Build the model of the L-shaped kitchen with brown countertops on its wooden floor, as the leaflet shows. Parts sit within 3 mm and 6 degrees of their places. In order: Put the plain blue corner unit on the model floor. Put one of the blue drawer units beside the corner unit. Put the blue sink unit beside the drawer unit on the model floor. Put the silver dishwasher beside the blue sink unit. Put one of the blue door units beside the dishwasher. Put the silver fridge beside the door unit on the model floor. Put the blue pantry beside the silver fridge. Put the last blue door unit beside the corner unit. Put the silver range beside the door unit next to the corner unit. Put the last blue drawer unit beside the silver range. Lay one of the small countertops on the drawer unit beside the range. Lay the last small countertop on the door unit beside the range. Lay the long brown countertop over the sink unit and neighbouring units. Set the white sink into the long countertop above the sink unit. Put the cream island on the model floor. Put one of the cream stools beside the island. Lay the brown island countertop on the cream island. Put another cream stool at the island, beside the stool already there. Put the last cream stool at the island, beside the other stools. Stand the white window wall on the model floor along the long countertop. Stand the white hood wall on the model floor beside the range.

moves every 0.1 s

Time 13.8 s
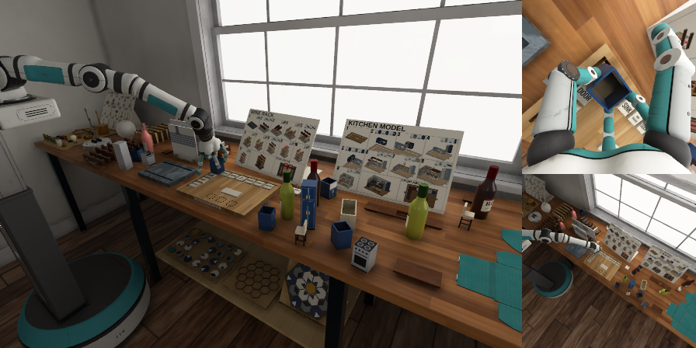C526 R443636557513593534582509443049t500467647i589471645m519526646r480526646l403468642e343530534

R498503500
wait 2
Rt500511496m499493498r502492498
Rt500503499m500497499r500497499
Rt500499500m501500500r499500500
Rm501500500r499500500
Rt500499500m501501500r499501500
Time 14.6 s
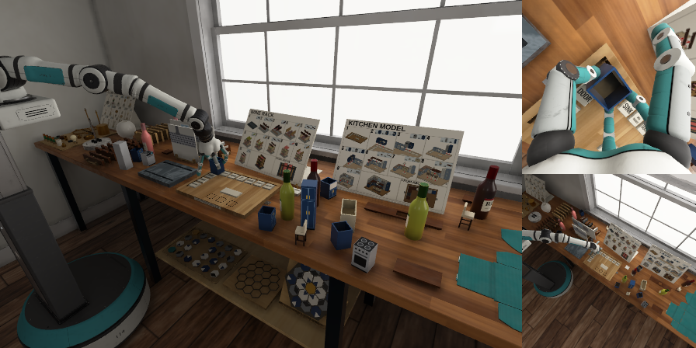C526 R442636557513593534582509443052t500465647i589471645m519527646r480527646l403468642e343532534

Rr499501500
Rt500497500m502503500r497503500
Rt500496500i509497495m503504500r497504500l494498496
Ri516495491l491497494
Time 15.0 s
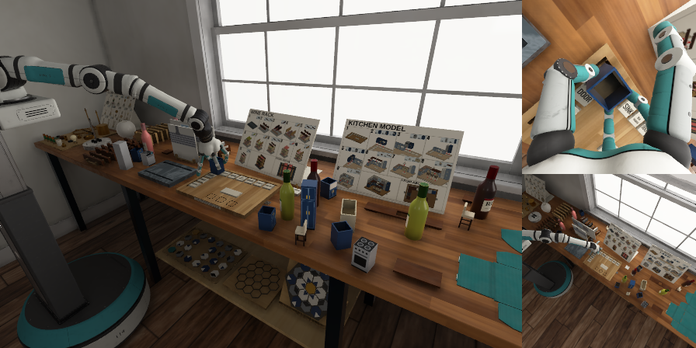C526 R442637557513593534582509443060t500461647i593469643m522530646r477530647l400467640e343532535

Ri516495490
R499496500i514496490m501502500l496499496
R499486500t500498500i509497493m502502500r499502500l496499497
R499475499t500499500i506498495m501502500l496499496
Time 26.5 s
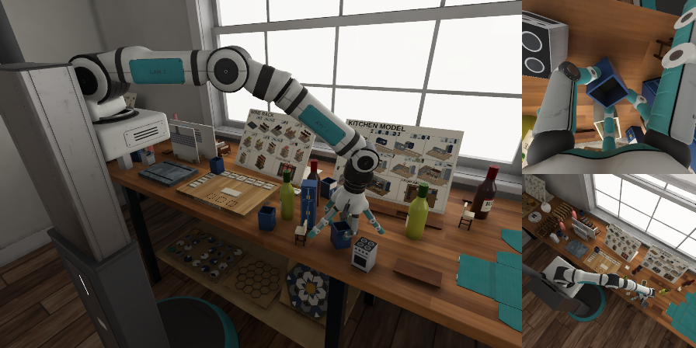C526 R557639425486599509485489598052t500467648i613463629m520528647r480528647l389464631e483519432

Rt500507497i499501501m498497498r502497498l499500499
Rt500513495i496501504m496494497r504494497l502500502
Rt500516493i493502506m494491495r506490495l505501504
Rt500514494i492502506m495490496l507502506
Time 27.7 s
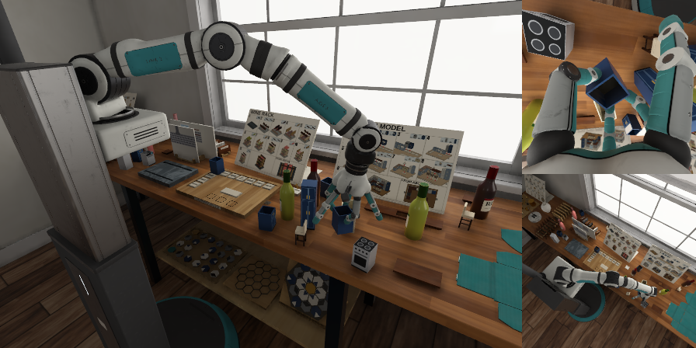C526 R557622425487599509485489598049t500468647i596469642m518527646r482527646l399467639e481504432

R498437500i495502503r502489497
R499435500500499501500
R498434502500498501500
R494437506500496500500
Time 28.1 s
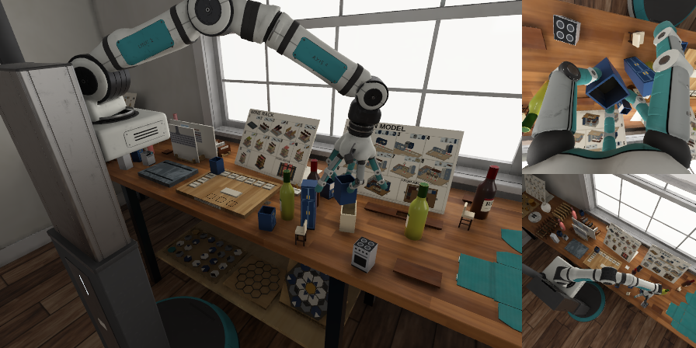C526 R557595426487599508484490598049t500468647i591471645m519527646r482527646l400468640e476486433

R482451520500491499500
R469469536500485498500t500515494r501488496
R461487546501480498500
R458498549501478498500
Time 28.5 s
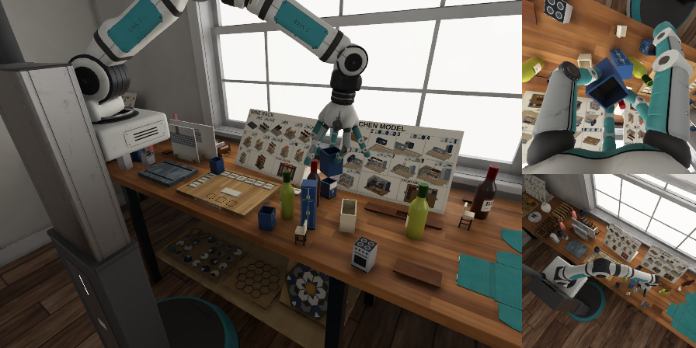C526 R546581439488599506464490593048t500468647i591471645m519527646r482526646l400468640e465468440

R458504549501476497500m499488497r501488497
R458505550500474497500
R457505550500473498500
R457504550500472498500
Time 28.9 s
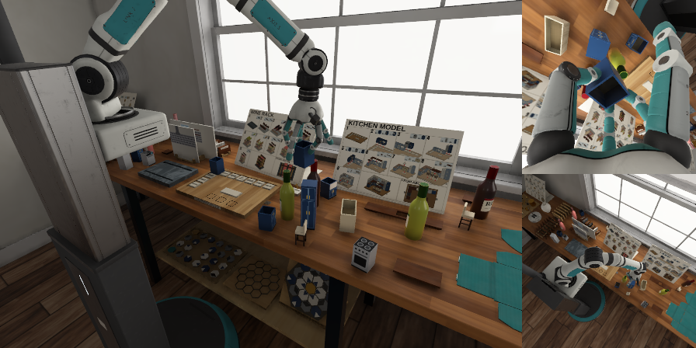C526 R529584461491600502432492573048t500468647i591471645m519527646r482526646l400468640e456457451

R457504549500471498500
R457504549500471498500m500488496r500488496
R457505549500470498500
R458505550500469499500
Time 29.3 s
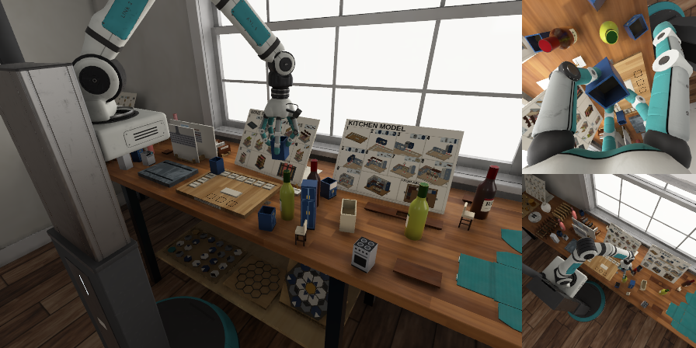C526 R511586482495600498407496536048t500467647i591471645m519526646r482526646l400468640e446451461

R458505549499470499500
R458504549499470499500
R458504549499470500500
R458505549498470500500r499489497
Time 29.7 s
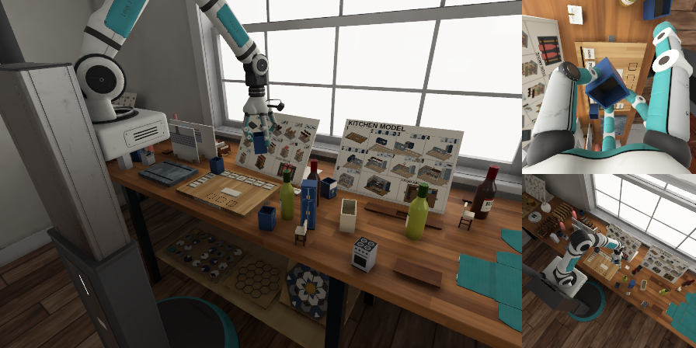C526 R494588504498600493400497491048t500467647i591471645m519526646r482526646l400468640e438449472

R458505549498471500500
R458505549498472501500
R458505549498474501500m501488497r498489497
R458505549498475501500
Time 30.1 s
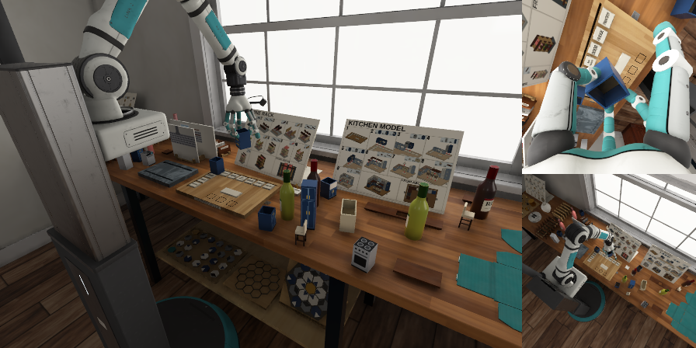C526 R476591526501599489413496451048t500467647i591471645m519526646r482526646l400468640e431451484

R459505549498476502500
R460508547498478502500
R465521542498480502500
R472536533499483502500
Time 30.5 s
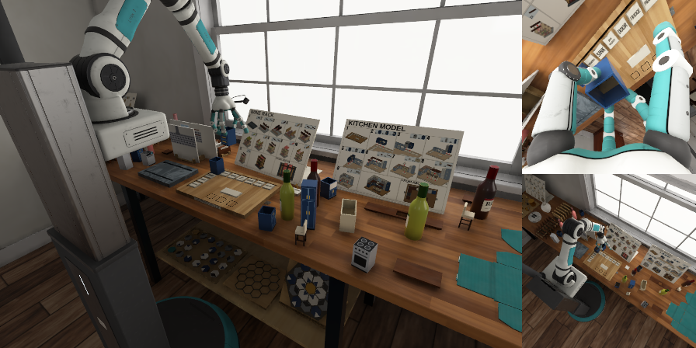C526 R459596546504599485434492425048t500467647i591471645m519526646r481526646l400468640e424457497

R484550519500490501500
R495557506
R500554499
R502546497
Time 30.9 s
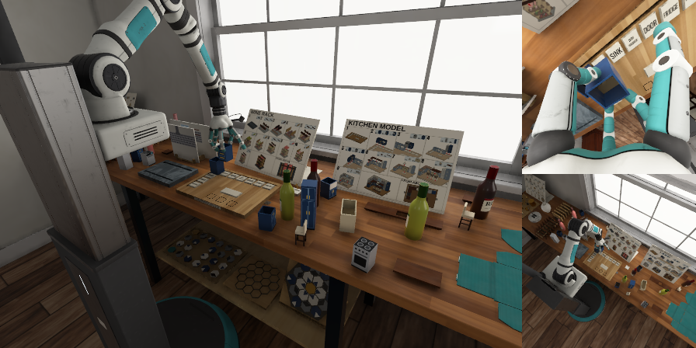C526 R455619552504599485441490420048t500467647i591471645m519526646r481526646l400468640e427472510

R501536497501500500500m502488497r497489497
R500527498
R500515499
R501505498
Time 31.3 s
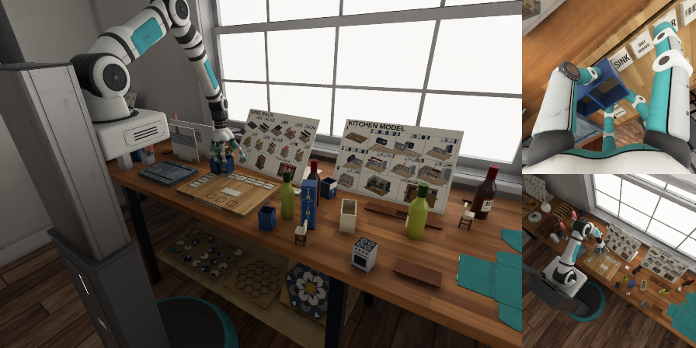C526 R455631552504599485441490420049t500467647i591471645m519526646r481526646l400468640e430481515

R501500498
hold
hold
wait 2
R501499498
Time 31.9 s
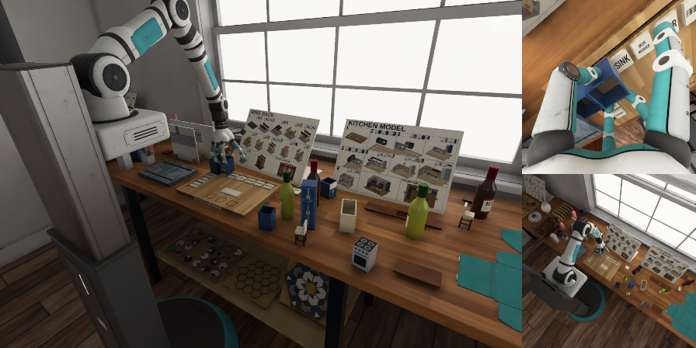C526 R455631552504599486441491420049t500467647i591471645m519526646r481526646l400468640e430481515

R502499498
hold
hold
hold
R500492498
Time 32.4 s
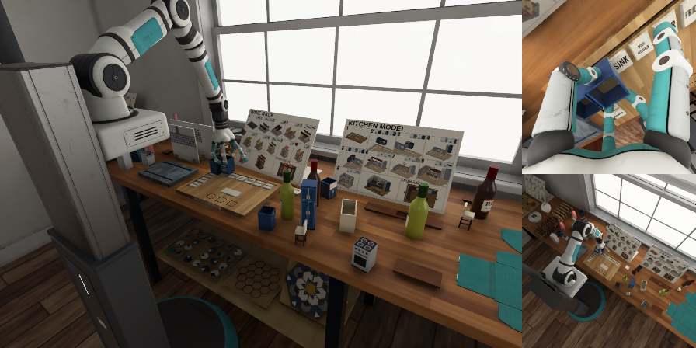C526 R455631551504599486441491420049t500467647i591471645m519526646r481526646l400468640e430481515

R500486498
R498487499500499499500
R496494500
R497505500500499499500
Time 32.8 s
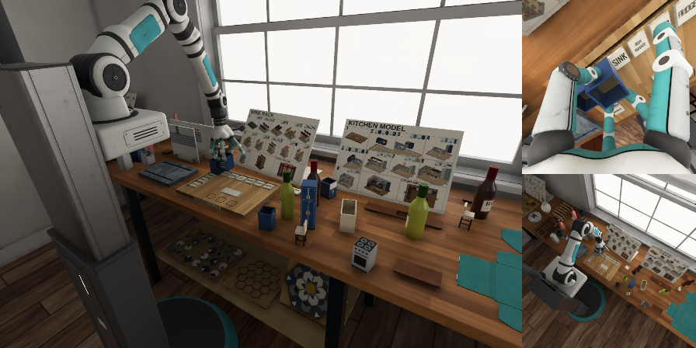C526 R454627551505599486442491419049t500467647i591471645m519526646r481526646l400468640e428478514

R499512499
R500511499
hold
R500500499
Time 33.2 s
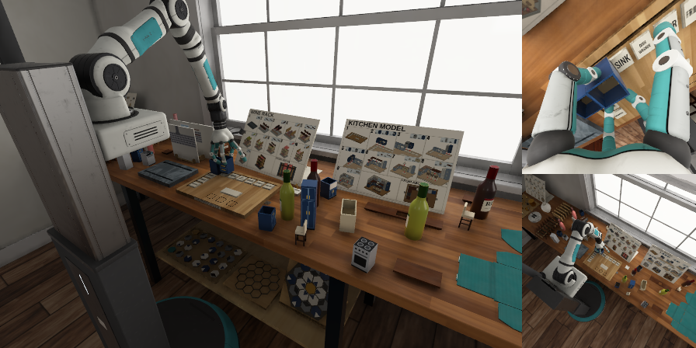C526 R454631552506599486442492419049t500467647i591471645m519526646r481526646l400468640e429481515

hold
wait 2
R499500498
R497501497
R496502496
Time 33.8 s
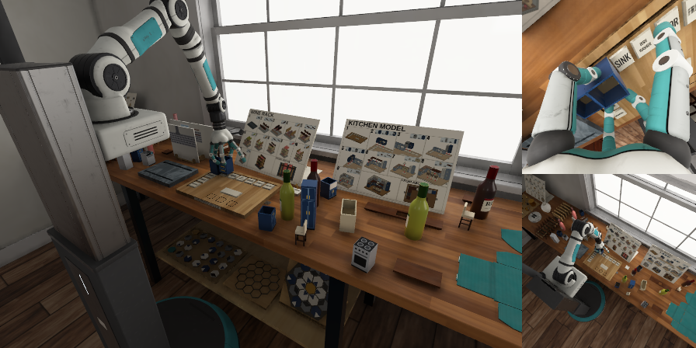C526 R453632551506599486442492419049t500467647i591471645m519526646r481526646l400468640e429481515

R496502497
R496502497
R496503497
R497504497
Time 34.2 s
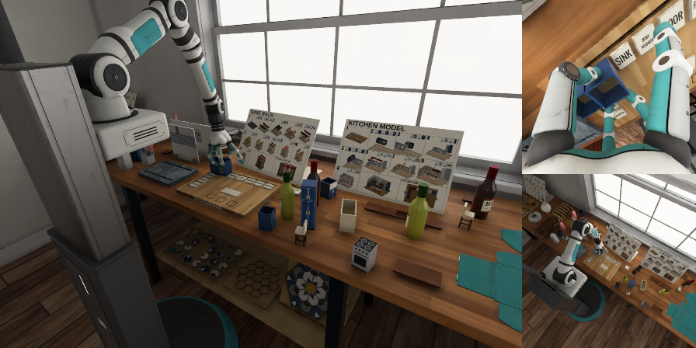C526 R452634550506599486442492419049t500467647i591471645m519526646r481526646l400468640e428481516

R499504498
R500504499
R500504498
R500502498
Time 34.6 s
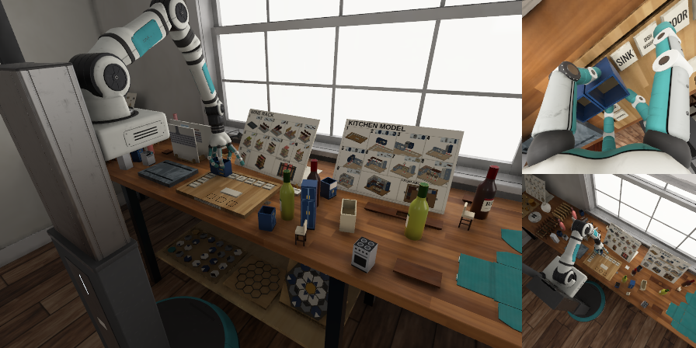C526 R451635551506599486442492419049t500467647i591471645m519526646r481526646l400468640e428483517

hold
hold
R500499499500500500500
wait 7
Rt500514494m501490497r498491498
Rt500506498m501496499r499496499
Rt500499500m501500500r499500500
Rm501500500r499501500
Rm501501500
Rt500500499r499501500
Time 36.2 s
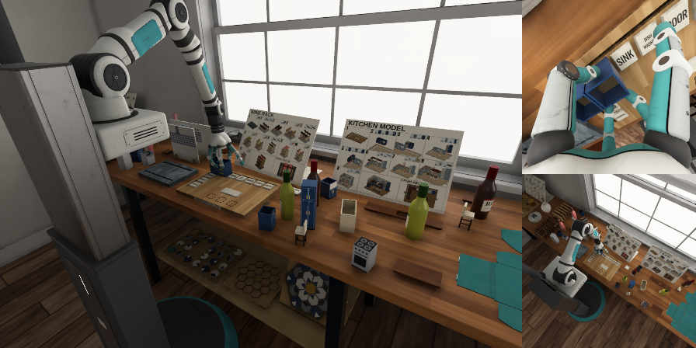C526 R451635551506599486442492419052t500465647i591471645m520528647r480527647l400468640e428483517

Rt500498500m502502500r498502500
Rt500494500i505498497m504504500r496504500l497499498
Rt500495500i512496492r497504500l494498495
Rt500498500i513495492m502502500l495498496
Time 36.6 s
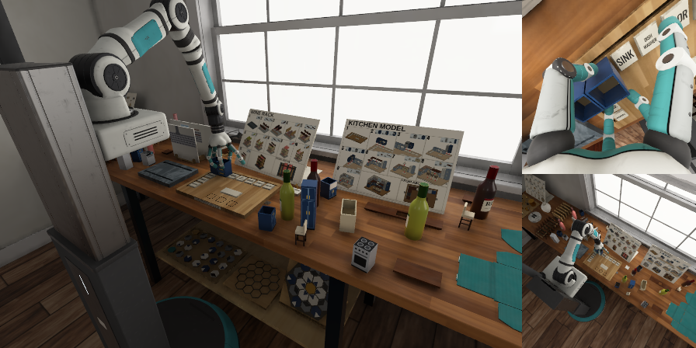C526 R451635551506599486442492419062t500460647i598468640m523531647r477531647l398467639e428483517

Ri513496491l490497492
R500494498t500499500i510496492m501502500r499502500l490497492
R501487498i505498496
R502482497500503500500i506498494l496498496
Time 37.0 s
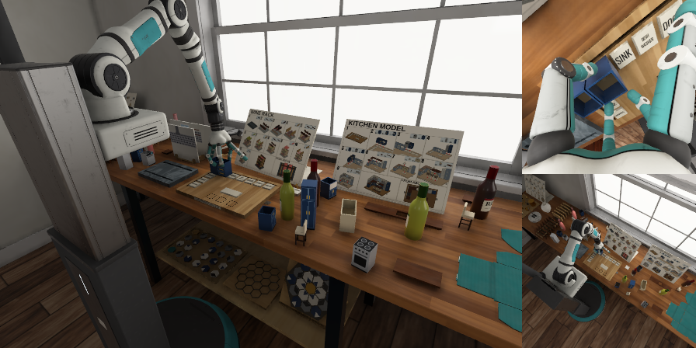C526 R452632550506599486442492419066t500459647i609464633m524533647r476533647l389464631e428481516

R504481496500506499500i504499496l498499497
R507482496501511499500t500498500m501502500r499502500l498499498
R510483494502517498500
R516484491502523497500m501501500
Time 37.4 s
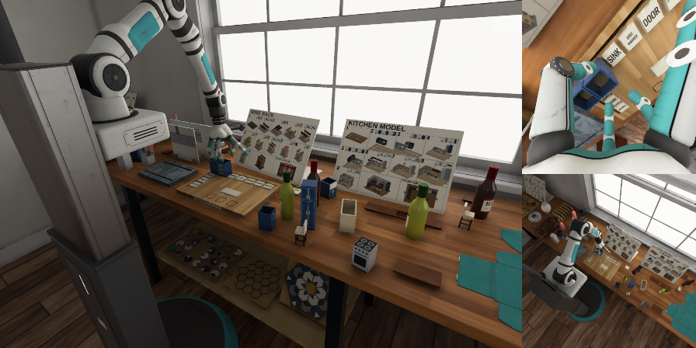C526 R455625549506599486427495432069t500457647i612464629m525535647r475535647l387463629e428475512

R522485489503529497500
R526487487503536497500
R530490485503541496500
R531492485503543495500
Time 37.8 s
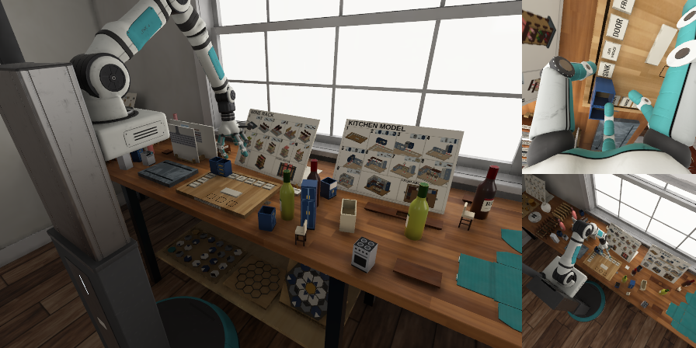C526 R467620543504599488402502481070t500457647i612464629m525535647r475535647l387463629e434471506

R529493485504543495500
R528492486504543496500
R527492486503543497500
R527493486503544497500
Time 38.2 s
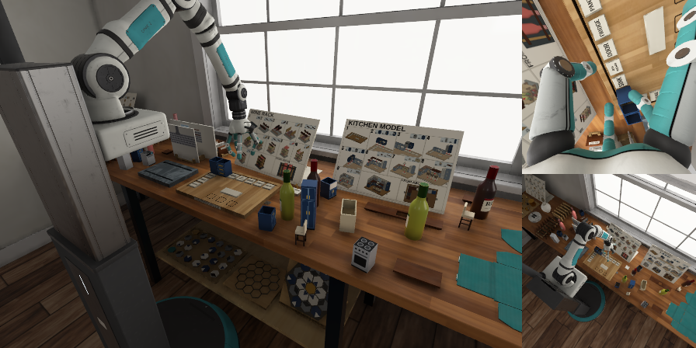C526 R478617538503600491411507544070t500457647i612464629m525535647r475535647l387463629e440470500

R526494487503544497500
R525494488503543497500
R524493488502543497500
R523493487502544498500
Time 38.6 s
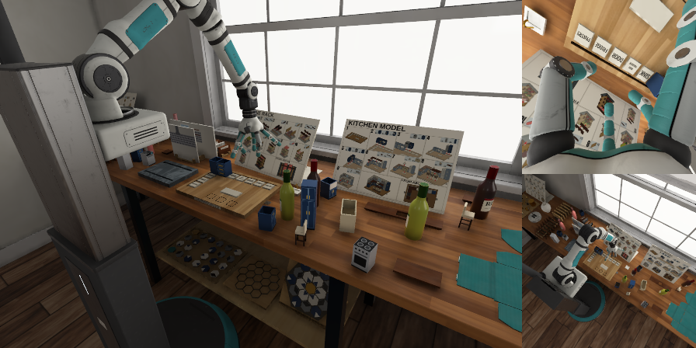C526 R489614533502600493457507590070t500457647i612464629m525535647r475535647l387463629e445469495

R523494487502544498500
R524494488502544498500
R523494489502544498500
R523494488502544499500
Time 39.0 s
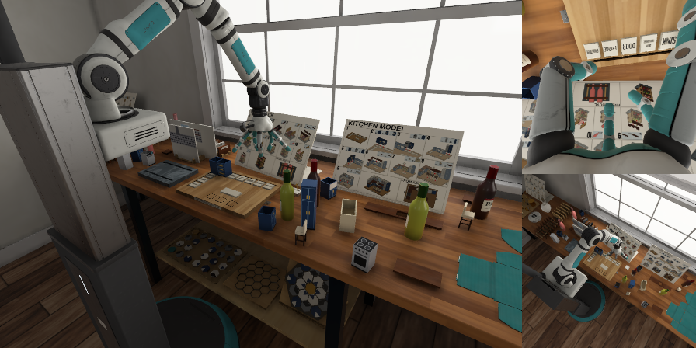C526 R499612528501600496521504598070t500457647i612464629m525535647r475535647l387463629e450469491

R522494488502543499500
R522494488502543499500
R523494489501544499500
R522494489501542500500
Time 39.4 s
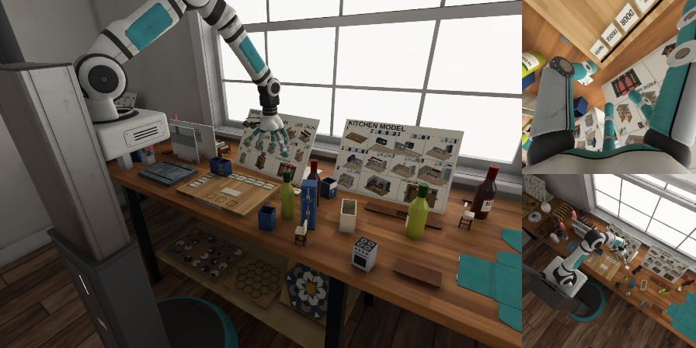C526 R509610523499600498576502565070t500457647i612464629m525535647r475535647l387463629e454470486

R519494490501538500500
R512496492501525500500
R504498497501510500500
hold
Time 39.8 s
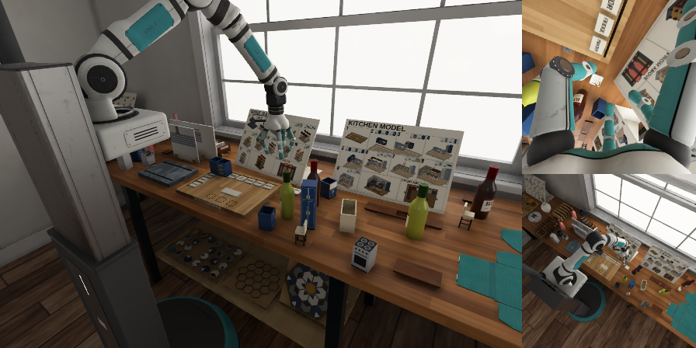C526 R514609521498600500592502539070t500457647i612464629m525535647r475535647l387463629e456471484

hold
hold
hold
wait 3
R508497495500518500500
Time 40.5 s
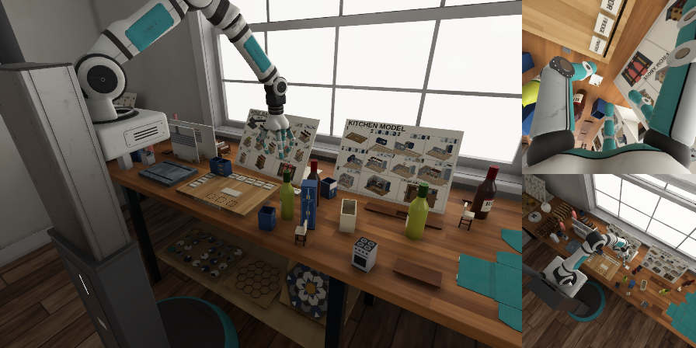C526 R513609521499600500592501539070t500457647i612464629m525535647r475535647l387463629e456471484

R517495491500535501500
R522494488501543501500
R523494487501544501500
R524494488501545501500
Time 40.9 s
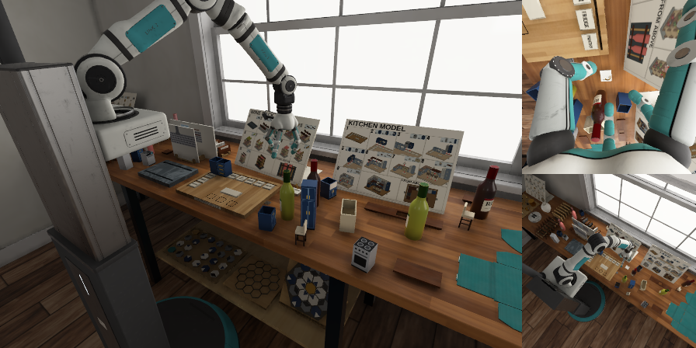C526 R522607517497600501598503482070t500457647i612464629m525535647r475535647l387463629e460473480

R524494488500545502500
R524494488500544502500
R524493488500544502500
R524493487500544502500
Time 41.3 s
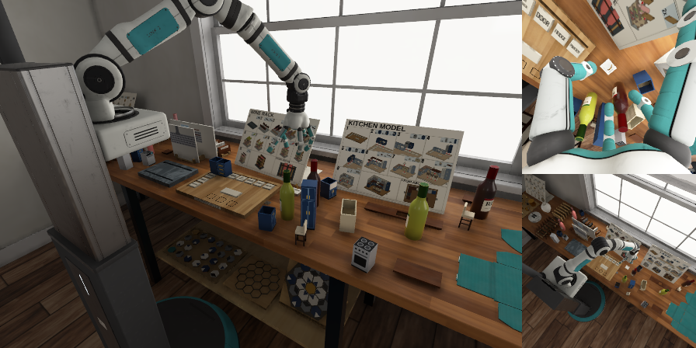C526 R533605512496600504566506425070t500457647i612464629m525535647r475535647l387463629e464476476

R525493487500544502500
R526493487499545503500
R527493487499545503500
R528492486499544503500
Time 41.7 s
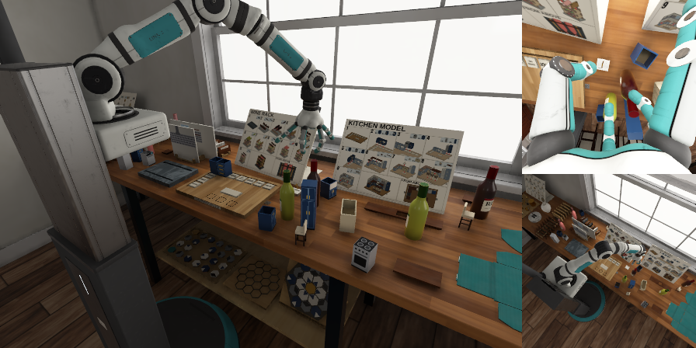C526 R544602506495600506505506400070t500457647i612464629m525535647r475535647l387463629e469482472

R529492485499544504500
R531495484499544504500
R532500484499544504500
R528515486499541504500
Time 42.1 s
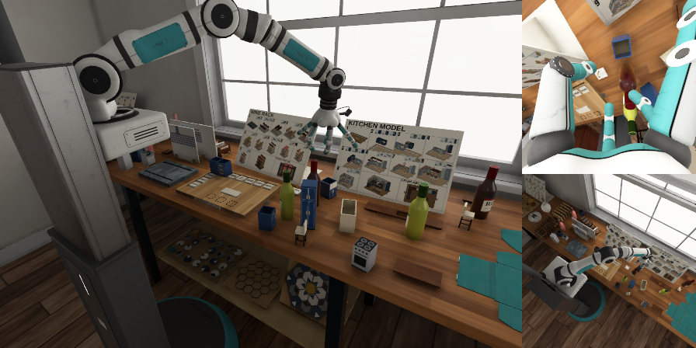C526 R558600500493599509443503418070t500457647i612464629m525535647r475535647l387463629e475492468

R521531489499535503500
R511542494499521501500
R503543498
R499537500500501499500
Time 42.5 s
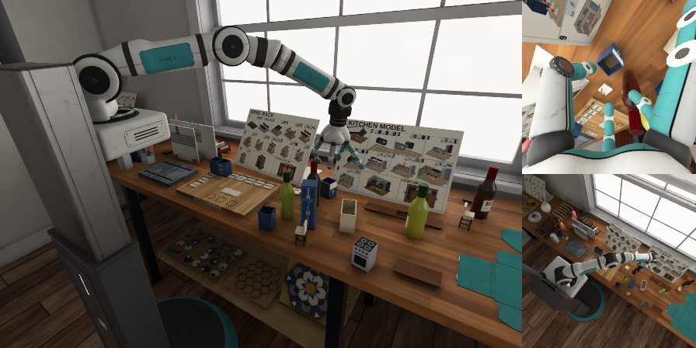C526 R564617497492599510419499442070t500457647i612464629m525535647r475535647l387463629e480510467

R498528500
R498515500
R499505500
R499500500
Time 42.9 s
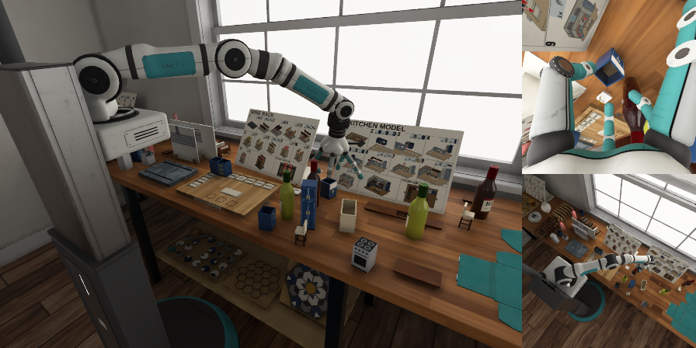C526 R564625497493599510419500442070t500457647i612464629m525535647r475535647l387463629e480516467

hold
hold
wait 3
R498498500
hold
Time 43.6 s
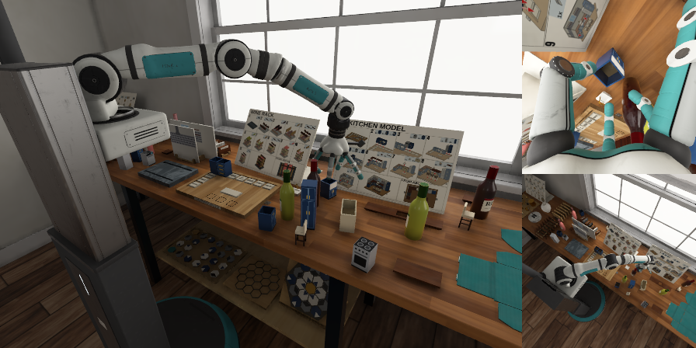C526 R564625497493599510419500442070t500457647i612464629m525535647r475535647l387463629e480516467

hold
hold
R496508501500498500500
R494518503500496500500
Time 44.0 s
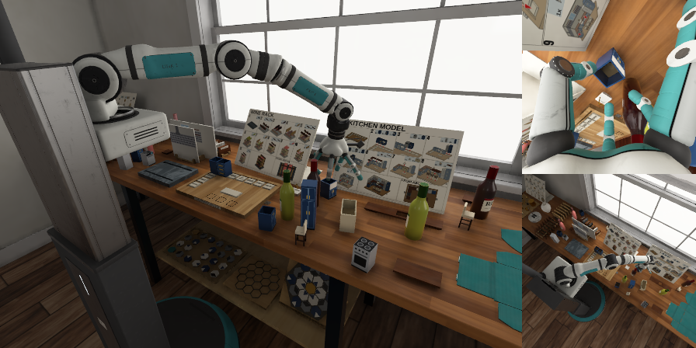C526 R563627497493599510420500440070t500457647i612464629m525535647r475535647l387463629e480517467

R494525503500496500500
R497524501t500503500m499499500r501498500
R498520500500500500500t500506500m497496500r503495500
R498513499t500509500m495493500r505493500
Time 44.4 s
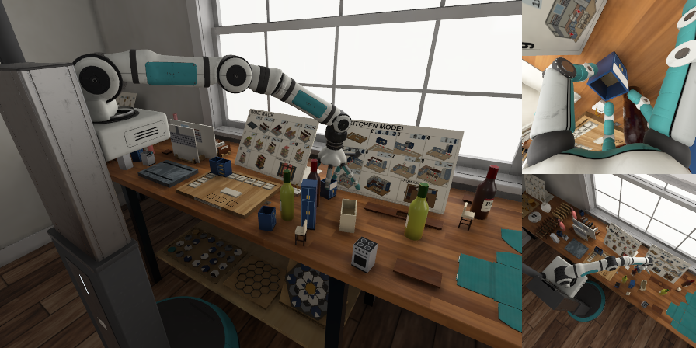C526 R562637498492599509421500438063t500462647i612464629m524532647r477532647l387463629e480527468

R499506500t500510500m494491500r506492500
Rt500506500m494491500
Rt500501500m499498500r500499500
Rt500506497i499500501m498497498r502496498l501500501
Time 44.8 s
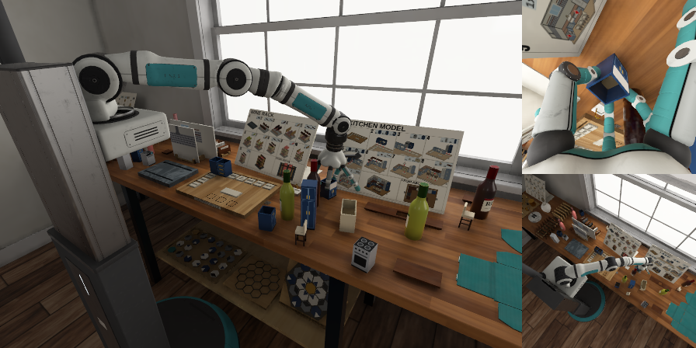C526 R562638498492599510421500438052t500466648i612463629m520527647r480528647l387463629e480529468

Rt500512494i495502504m496494496r504493496l504501504
R498499499t500516493i494502505m493490495r507490495l507502506
Rt500514494i494502505m494490496r506490496l507502506
Ri494502505m495490496r505490496l506502505
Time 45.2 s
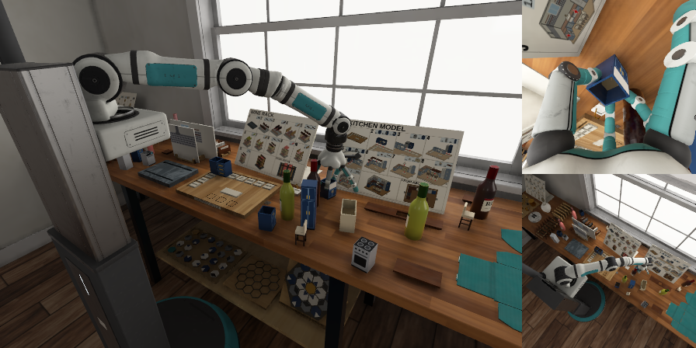C526 R562638498492599510421500438048t500468646i606466634m517527646r483527646l394465635e480529468

R499497500i494502505m497489496r502490497l506502505
R499490500i494502504l506502505
R499481500i494502504m498490497r501490497
R499471500i493502504m499490497
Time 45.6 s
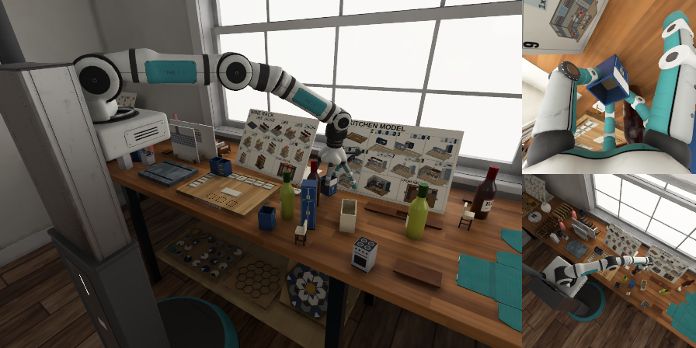C526 R563633498492599510421500438047t500468646i599468640m517527646r483526646l400467640e480525468

R498464500i493502504
R498454500i493502504m499489497r501490497
R498447499i494502503
R498441499
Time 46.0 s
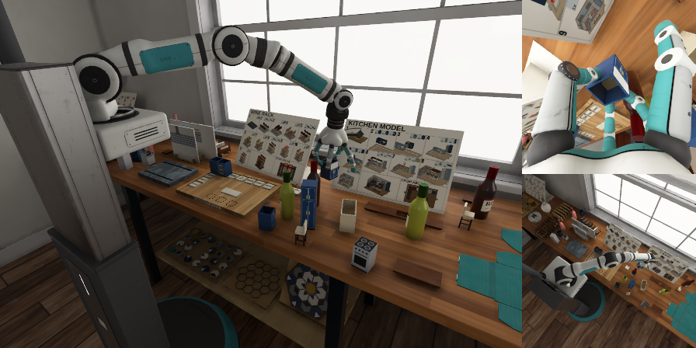C526 R562614498493599510421500438048t500468646i591470644m518527646r483527646l400467640e479508468

R498438500
R498436500m500488496r500489497
R496438499500499501500
R485448496500492500500
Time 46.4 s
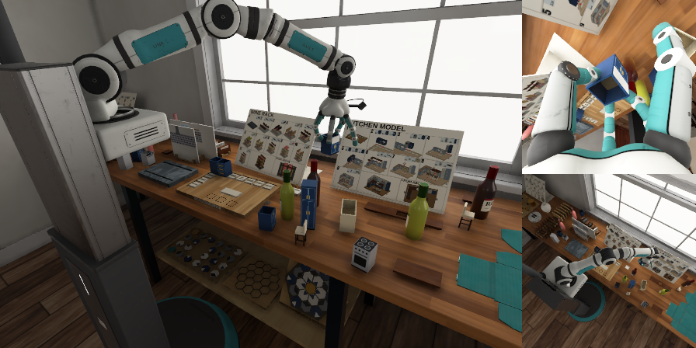C526 R561588498493599510422500437048t500468646i590471645m518526646r483526646l400467640e475490466

R473461493499485499500
R462480491499480499500m501488496r499489497
R456495490499477499500
R451504489499473498500
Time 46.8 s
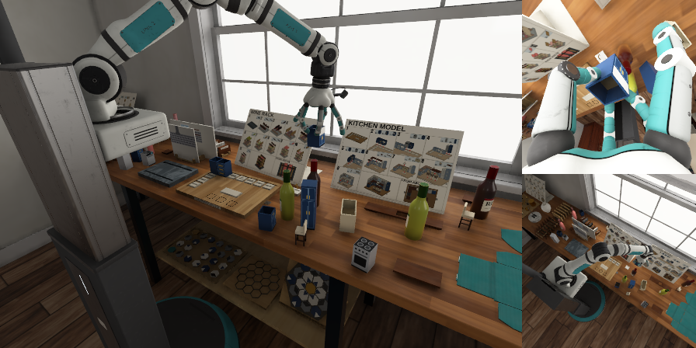C526 R545581494493600506446501416047t500467646i590471645m518526646r483526646l400467640e465471465

R448506488499470498500
R444508486499466499500m501489497r497489497
R441508485499463500500
R439508486499461500500
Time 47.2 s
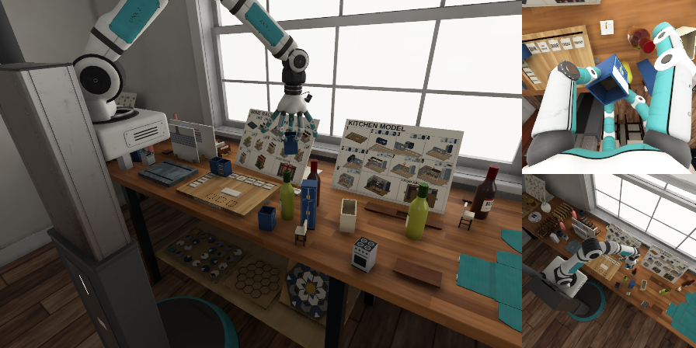C526 R521585488493600501495501400048t500467646i590471645m518526646r482525646l400467640e453457463

R440509486498460500500
R440509485498461501500m503489497r497490498
R440509485499462502500
R440509485499464502500
